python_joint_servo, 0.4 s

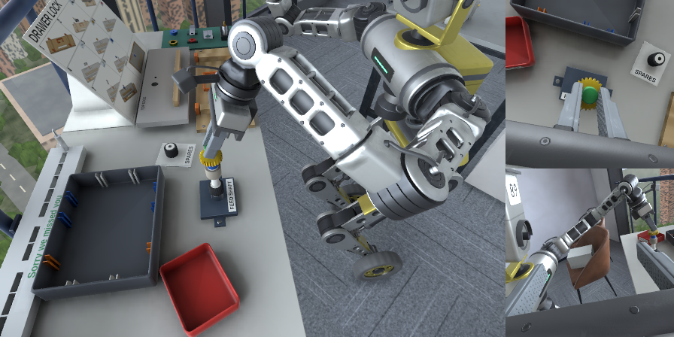R joints 65 45 -2 98 -41 89 -19, 344 -206 334, -10 99 -7, 99 10 -4, 110. L joints 105 42 -73 85 -98 100 43, 548 239 169, 41 1 -91, 3 -100 0, 19. Torso joints 242. Base. Camera 520 637 564, -8 -64 -76, -99 14 -1
right.servo_j([1.140, 0.788, -0.035, 1.703, -0.716, 1.555, -0.333])
right.gripper.move(0.110)
left.servo_j([1.839, 0.735, -1.279, 1.479, -1.715, 1.754, 0.742])
left.gripper.move(0.019)
torso.move(0.242)
base.move(0.000, 0.000, 0.000)

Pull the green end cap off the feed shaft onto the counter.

right.servo_j([1.139, 0.788, -0.035, 1.704, -0.716, 1.555, -0.333])
left.servo_j([1.889, 0.703, -1.264, 1.416, -1.704, 1.794, 0.713])
left.gripper.move(0.000)
